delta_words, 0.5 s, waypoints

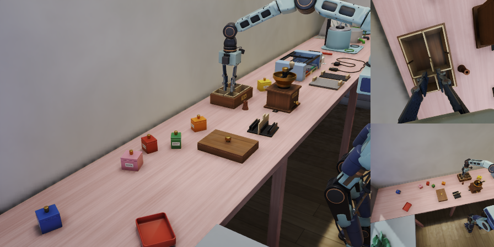R 201 649 1780, 0 100 0, 81 0 -58, 27. Base. Camera 1504, -1 43 90, 100 3 0

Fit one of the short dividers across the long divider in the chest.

R right 1 down 2 tipaway 0 open 11
